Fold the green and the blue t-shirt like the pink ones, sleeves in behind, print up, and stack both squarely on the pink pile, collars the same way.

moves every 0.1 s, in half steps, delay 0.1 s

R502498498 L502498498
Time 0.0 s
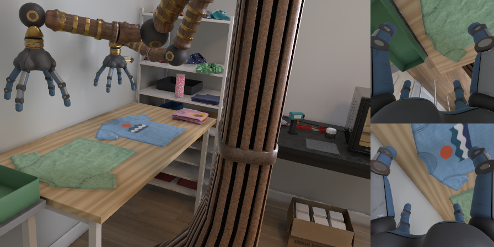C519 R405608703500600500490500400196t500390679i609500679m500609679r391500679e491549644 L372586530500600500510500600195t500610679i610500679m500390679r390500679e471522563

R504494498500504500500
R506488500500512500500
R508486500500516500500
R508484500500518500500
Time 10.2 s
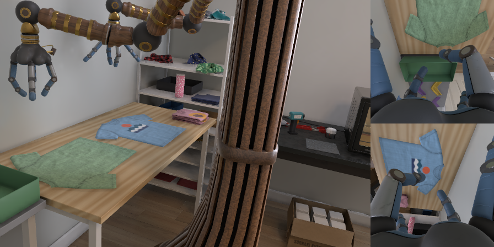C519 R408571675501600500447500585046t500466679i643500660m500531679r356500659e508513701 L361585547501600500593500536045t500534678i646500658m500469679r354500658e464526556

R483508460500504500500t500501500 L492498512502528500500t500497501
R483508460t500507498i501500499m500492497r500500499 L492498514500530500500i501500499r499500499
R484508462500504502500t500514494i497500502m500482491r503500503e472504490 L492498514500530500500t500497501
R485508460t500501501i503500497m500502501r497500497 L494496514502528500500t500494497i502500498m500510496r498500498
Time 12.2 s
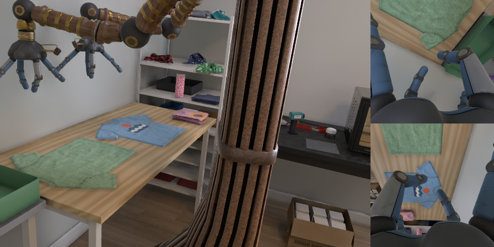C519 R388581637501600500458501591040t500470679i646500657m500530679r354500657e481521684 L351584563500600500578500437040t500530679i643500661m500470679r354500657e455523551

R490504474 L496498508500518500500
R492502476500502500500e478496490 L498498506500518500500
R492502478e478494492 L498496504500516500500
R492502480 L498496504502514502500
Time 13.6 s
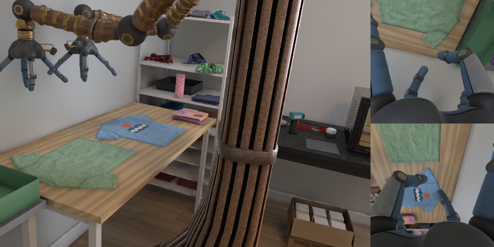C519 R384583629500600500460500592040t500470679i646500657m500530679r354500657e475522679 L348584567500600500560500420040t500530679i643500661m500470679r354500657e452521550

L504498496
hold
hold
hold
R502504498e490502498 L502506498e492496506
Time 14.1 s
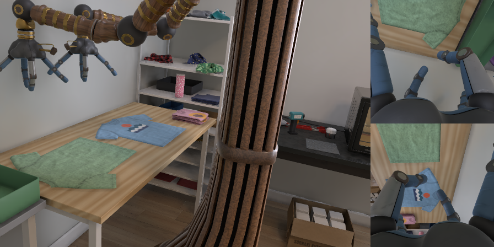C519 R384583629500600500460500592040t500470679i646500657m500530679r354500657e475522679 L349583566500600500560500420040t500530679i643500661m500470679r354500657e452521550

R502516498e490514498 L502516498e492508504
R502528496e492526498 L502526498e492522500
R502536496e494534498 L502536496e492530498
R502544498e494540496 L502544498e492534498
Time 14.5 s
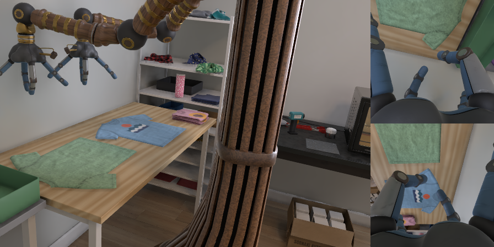C519 R384588628500600500460500592040t500470679i646500657m500530679r354500657e475526679 L349588566500600500560500420040t500530679i643500661m500470679r354500657e452525551

R502546498e496542496 L502546498e492536498
R502542498e494542496 L504544496e492536498
R504538498e494540496 L504540496e492536498
R504538498e494538498 L502538498e492534500
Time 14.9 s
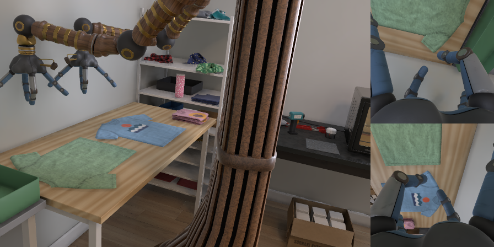C519 R384599629500600500460501592040t500470679i646500657m500530679r354500657e475535679 L349599566500600500560500420040t500530679i643500661m500470679r354500657e452534550

R502538498e494538498 L502538498e492534500
R502536498e492538498 L502536498e492534500
R502538498e492538498 L502536496e492534500
R502540498e494538498 L502538498e492534498
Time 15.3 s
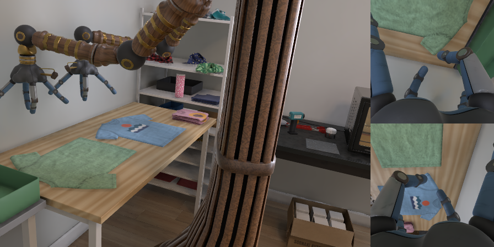C519 R384607629500600500460500592040t500470679i646500657m500530679r354500657e475544679 L349608566500600500560500420040t500530679i643500661m500470679r354500657e452543550

R502536498e494538498 L502536498e492534498
R502536498e494538498 L502536496e492534500
R502536498e494538498 L502538498e492534500
R502536498e494538498 L504538498e492534500
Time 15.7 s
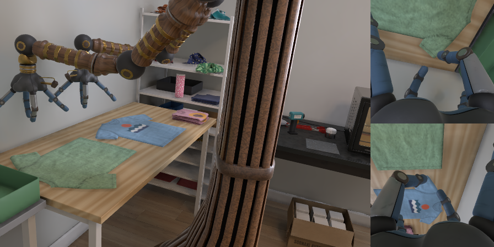C519 R384617629500600500460500592040t500470679i646500657m500530679r354500657e475553679 L348617566500600500560500420040t500530679i643500661m500470679r354500657e452552550

R502538498e494538498 L504538498e492534498
R502538498e494538498 L502538498e492534498
R502538498e494538498 L502538496e492534500
R502536498e494538498 L502536498e492534500
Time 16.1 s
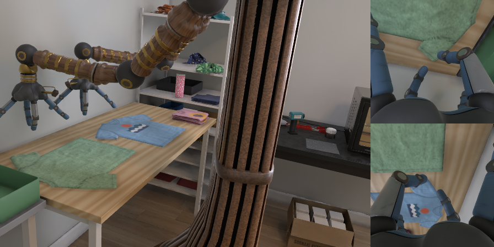C519 R384625629500600500460500592040t500470679i646500657m500530679r354500657e475562679 L349626566500600500560500420040t500530679i643500661m500470679r354500657e452561550

R504534498e494538498 L502534498e492534500
R502528498e492536500 L502528498e492532502
R502518498e490524500 L502518498e492524502
hold
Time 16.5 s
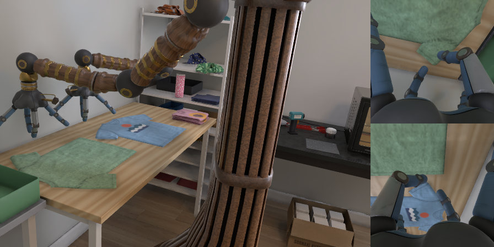C519 R384633629500600500460500592040t500470679i646500657m500530679r354500657e475571679 L349633566500600500560500420040t500530679i643500661m500470679r354500657e452569551

hold
hold
hold
hold
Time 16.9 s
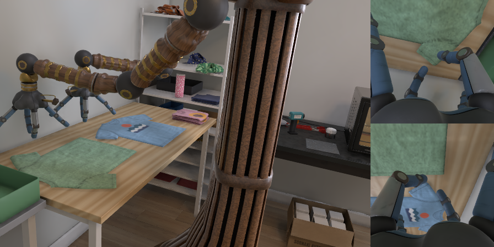C519 R384633629500600500460500592040t500470679i646500657m500530679r354500657e475572679 L349633566500600500560500420040t500530679i643500661m500470679r354500657e452571551

R498508496500504500500 L500508498
R496518496500510500500 L496518496
R494524496502514500500 L492524496
R492526496502516500500 L490524496
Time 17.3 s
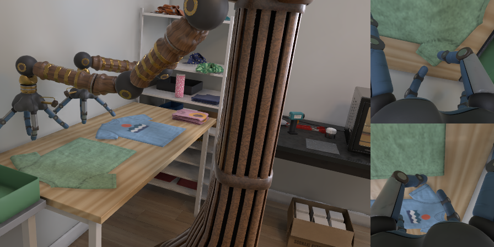C519 R383635628500600499464501593040t500470679i646500657m500530679r354500657e475573678 L348635566500600500560500420040t500530679i643500661m500470679r354500657e451571550

R492528496500518500500 L490528496
R492530496500518502500 L490530496
R490534496500520502500 L490532496
R490534494500520500500e490510480 L490534496
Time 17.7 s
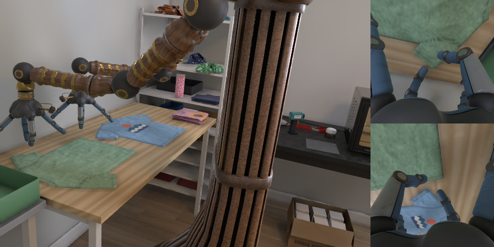C519 R381643628500600500478500598040t500470679i646500657m500530679r354500657e474576674 L345643565501600500560499420040t500530679i643500661m500470679r354500657e449570548

R490534496502520500500e488506482 L488534496
R488534496502520502500e490508480 L488534496
R490534494500520502500e492510480 L490532494
R492532496500518502500 L490532494
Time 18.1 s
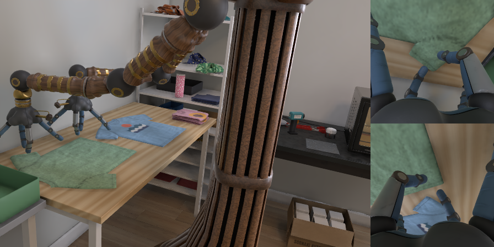C519 R378651627501600500494500600040t500470679i646500657m500530679r354500657e473578670 L342651565501600500560499420040t500530679i643500661m500470679r354500657e444568546

R492528498500518502500 L490528496
R492526496500516500500 L492526498
R494524494502514500500 L494522496
R496518496502510502500 L496516496
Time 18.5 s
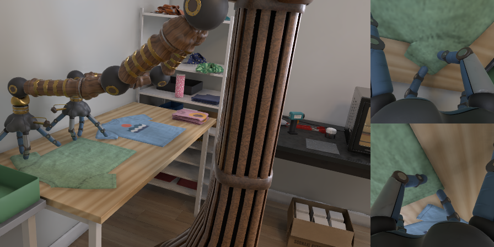C519 R376658627501600500508500600040t500470679i646500657m500530679r354500657e472581666 L339658565501600500560499420040t500530679i643500661m500470679r354500657e440566543

R498508496500506502500 L498508496
hold
hold
hold
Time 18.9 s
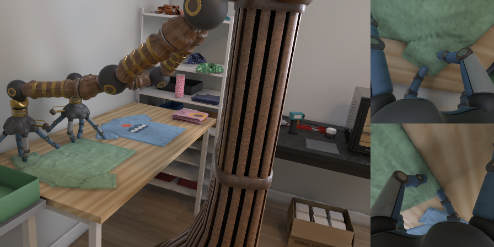C519 R375660626500600500512500599040t500470679i646500657m500530679r354500657e472582664 L338660564500600500560500420040t500530679i643500661m500470679r354500657e438565541

hold
R502502498 L502500498
R502504498 L502502498
R502504498 L504504496
R502504498 L504504496
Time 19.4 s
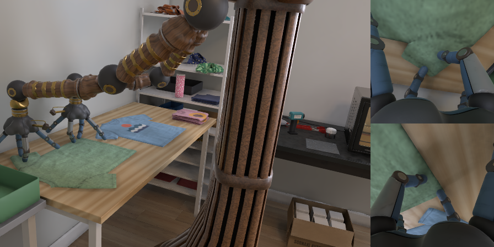C519 R375660626500600500512500599040t500470679i646500657m500530679r354500657e472582664 L338660564500600500560500420040t500530679i643500661m500470679r354500657e438565541

hold
hold
hold
R502502496t500502500m500498500 L504500496t500497500i503500497m500502500
R500502494t500505498i498500502m500492497r502500502 L506502494t500495498i502500498m500508497r502500502
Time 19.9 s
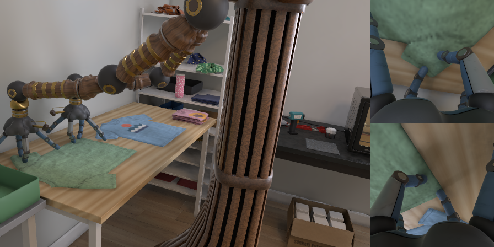C519 R375661626500600500512500599039t500471679i646500657m500529679r354500657e472582664 L338661564500600500560500420040t500530679i643500661m500470679r354500657e437565541

R500500492t500512494i493500506m500481491r505500504 L508502492t500487494i499500501m500519491r507500506
R502500492t500519490m500472484r508500506 Lt500480489i496500503m500529483
R502500494t500519490i492500506m500474484r508500506 L506498494t500481490i493500505m500526484r508500506
R502498494t500512494i492500506m500484490r508500506 L506496494i492500506m500516490r508500506
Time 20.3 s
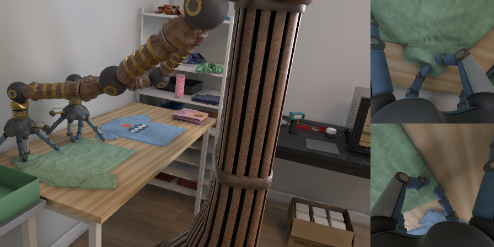C519 R375661625500600500512500599011t500482673i641500662m500513671r358500661e472582663 L339662563500600500560500420011t500517673i640500663m500487671r359500662e439566541

R502496492i492500506m500493497r508500506 L508496492i492500506m500510495r508500506
R500496492t500489509i509500493m500517513r491500493 Li492500505r508500505
R500498492t500492508m500516513r489500492 L506498494t500491496i492500505m500512494r508500505
R500498492t500497506m500514511 L506498492t500487494m500514493r508500505
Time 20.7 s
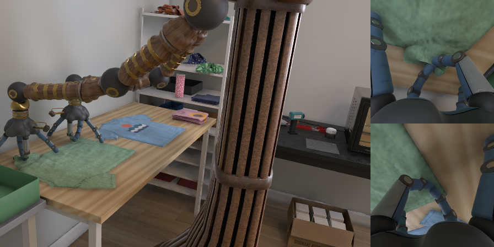C519 R375661624500600500512500599000t500488672i635500666m500504668r365500666e472582663 L340661563500600500560500420000t500513672i631500670m500495667r368500668e440567541

R502498492t500503502m500502504 L506498492t500485494i494500504m500514493r508500505
R502500492t500505501m500498501 L506498492t500483492i494500503m500517491r509500505
Rt500503501m500496501 L506498494t500482491i496500502m500519490r507500504
R502500494t500505500m500498499 L506500494m500519489r505500503
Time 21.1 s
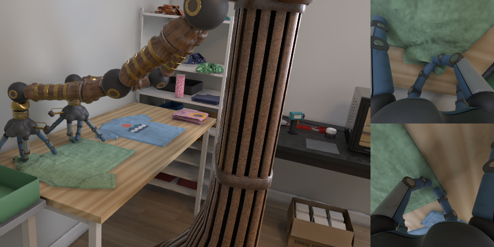C519 R374661623500600500512500599012t500486678i646500658m500517678r354500658e471582662 L341661562500600500560500420000t500512675i625500673m500495670r376500673e441569541

R502500494t500507498i498500502m500494497r503500502 Lt500483490i498500501m500518489r504500502
Rt500509496i493500506m500491494r507500506 Lt500485491i497500501m500516490r502500501
Rt500506497i490500508m500493496r508500507 L502498498t500486492m500515491r501500500
Rt500505497i491500507m500493496r508500506 Lt500484490i498500501m500518488
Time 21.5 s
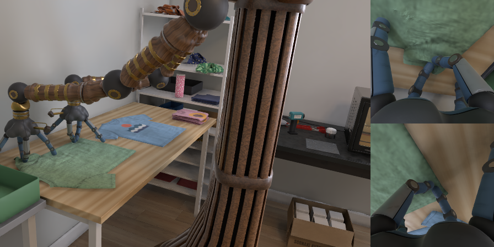C519 R374661622500600500512500599000t500494677i644500660m500511676r357500660e471582662 L341661561500600500560500420000t500511677i620500676m500493674r383500677e442569541

Rt500511493i493500506m500484490r508500506 Lt500481487i497500501m500522484r501500500
Rt500517488i492500506m500475482r507500505 Lm500523483
Ri492500505r508500505 Lt500480487r501500500
Rt500517488i493500504m500475482r508500505
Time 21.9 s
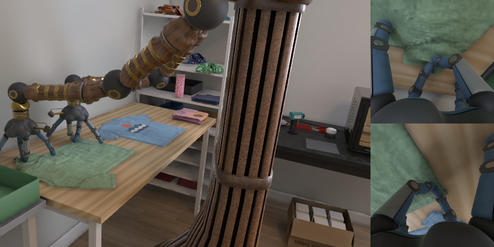C519 R374661622500600500512500599000t500496676i634500668m500509675r366500667e471582662 L341661561500600500560500420000t500511677i616500677m500493674r384500677e442569541

Ri496500503r508500505
Ri494500503r508500504
Rr506500503
Ri499500501r505500502
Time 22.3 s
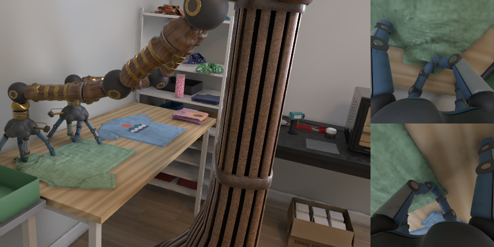C519 R374661622500600500512500599000t500496676i627500672m500509675r376500673e471582662 L341661561500600500560500420000t500511677i615500677m500493674r384500677e442569541

Ri497500501r505500502
Rr505500502
Ri503500498
hold
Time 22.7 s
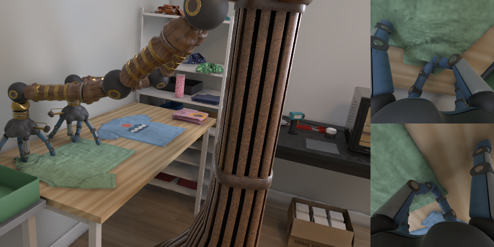C519 R374661622500600500512500599000t500496676i624500674m500509675r381500676e471582662 L341661561500600500560500420000t500511677i615500677m500493674r384500677e442569541

L504498498
R504492498e490492504 L506490496
R506486498 L508482496
R506484496 L510478496
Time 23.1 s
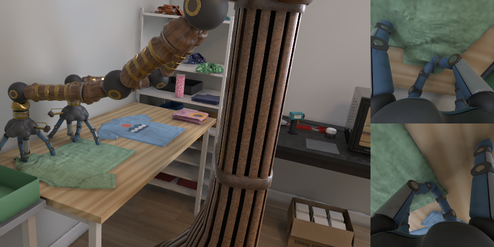C519 R375661622500600500512500599000t500496676i625500673m500509675r384500677e471582662 L341661561500600500560500420000t500511677i615500677m500493674r384500677e443570541

R506484496 L510478496
R506482496t500497503i520500484m500505504r470500481 L508478494500498500500
R506482496t500499503m500502504 L508478494
R506484496i518500486m500501503 L508480496e500494510
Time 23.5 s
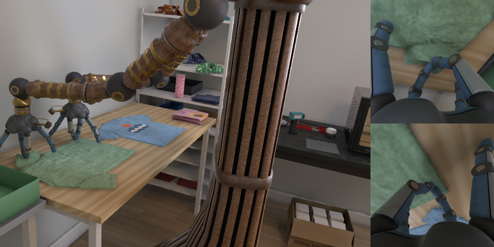C519 R376657622500600500512500599000t500495676i628500672m500509676r379500674e471582663 L343656560500600500561500421000t500511677i615500677m500493674r384500677e445571543

R506486498m500497501 L508480496
R504490498m500495500 L506486498
Rm500494500
Rt500508495i498500501m500488493r502500502
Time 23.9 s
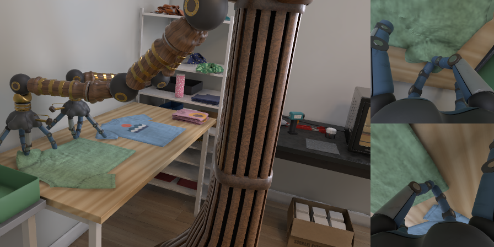C519 R376655621500600500512500599000t500493680i645500659m500511680r354500658e472582664 L344652560500600500561500421000t500511677i615500677m500493674r384500677e448572544

Rt500504498i494500505m500496497r506500505
Rt500503498i496500503r504500504
Rt500504498i494500505m500495497
R502498498500498500500t500502498m500495497r501500501
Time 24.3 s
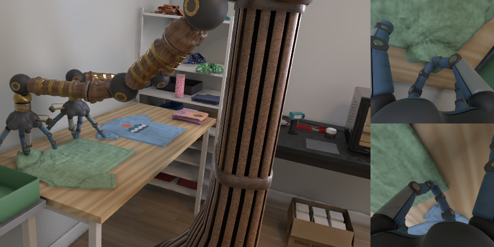C519 R376655621500600500512500599000t500494679i642500661m500509679r358500661e472582664 L344653560500600500561500421000t500511677i615500677m500493674r384500677e447572544

R502498500500490500500t500494500i499500501m500503499r499500499
R502498502500482500500t500482501i505500496m500517501r496500496
R502498504500478500500t500479501i508500493m500522502r495500496
R504498506500474500500t500482501m500519501
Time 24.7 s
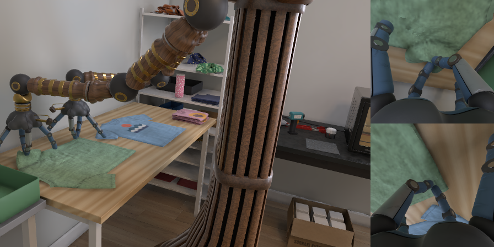C519 R376655622500600500504500600005t500488679i639500663m500512678r359500662e472581664 L344653560500600500561500421000t500511677i615500677m500493674r384500677e447572544

R504498506500470500500t500490499
R502500504500468500500m500504499r495500496e490482516
R502500504500468500500
R502498508500466502500
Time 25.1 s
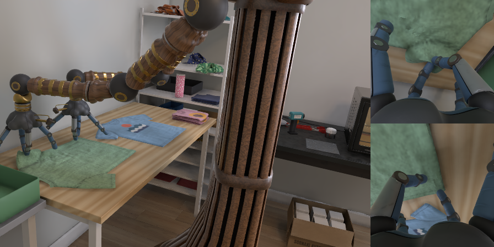C519 R377655623500600500482500598041t500470679i646500658m500531679r357500660e471579667 L344653560500600500561500421000t500511677i615500677m500493674r384500677e447572544

R504498506500466500500r499500499
R504498506500466500500
R502500506500466500500e488482514
R502498506500468500500
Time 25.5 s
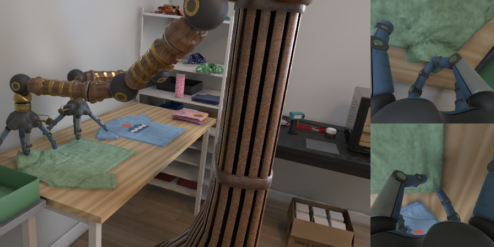C519 R377655625500600500460500592042t500469679i646500657m500531679r354500657e471576671 L344653560500600500561500421000t500511677i615500677m500493674r384500677e447572544

R502498506500472500500
R502498504500476500500
R504498502500478500500
R504500502500482500500
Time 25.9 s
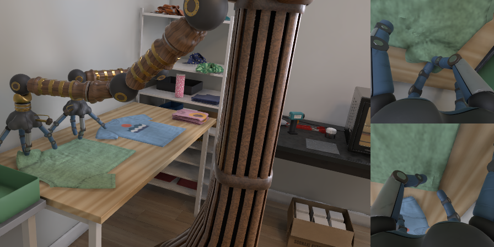C519 R377655627500600500438500578042t500469679i646500657m500531679r354500657e470573674 L344653560500600500561500421000t500511677i615500677m500493674r384500677e447572544

R502506502
R500512500e492496496
R502516498e492498494
R502518498
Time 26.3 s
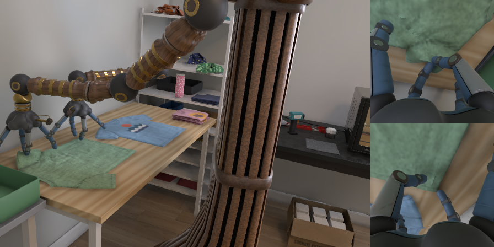C519 R377657627500600500431500573042t500469679i646500657m500531679r354500657e469573674 L344653560500600500561500421000t500511677i615500677m500493674r384500677e447572544

R502518498
R502512498
hold
R502502498
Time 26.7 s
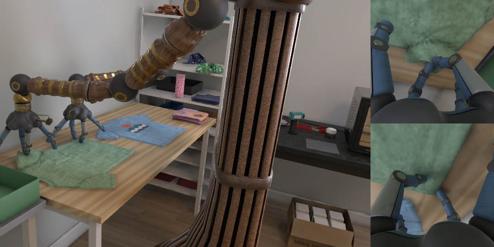C519 R377661627500600500432500573042t500470679i646500657m500531679r354500657e469573673 L344653560500600500561500421000t500511677i615500677m500493674r384500677e447572544

L502498498
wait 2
R504502496
R504504494t500505498i498500502m500491496r502500502
R506504494t500513494i494500505m500480490r506500505
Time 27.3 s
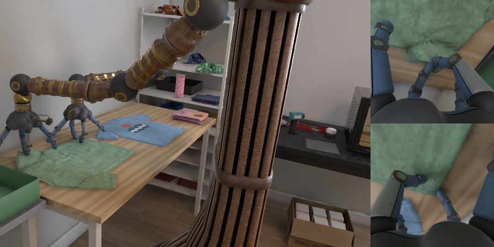C519 R377661627500600500432500573042t500470678i646500657m500531679r354500657e469574673 L344653560500600500561500421000t500511677i615500677m500493674r384500677e447572544

R506502492t500520489i492500506m500470483r507500506
R506500494t500517490i492500506m500475485r508500506
R506498494t500511495i492500506m500485492r508500506
R506498494i492500505m500493497r508500506
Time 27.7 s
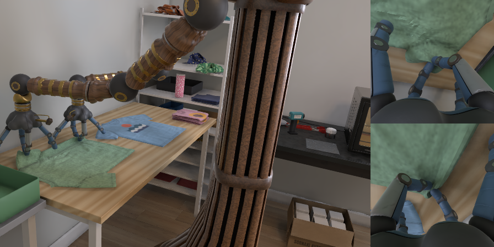C519 R378662626500600500432500573000t500487669i638500664m500507666r362500664e470574673 L344653560500600500561500421000t500511677i615500677m500493674r384500677e447572544

R506498494i492500505r508500505
R506498494t500509496i492500505m500489495r508500505
R506498494t500512495i492500505m500487495r508500505
R506498494t500514494i493500504m500486494r508500505
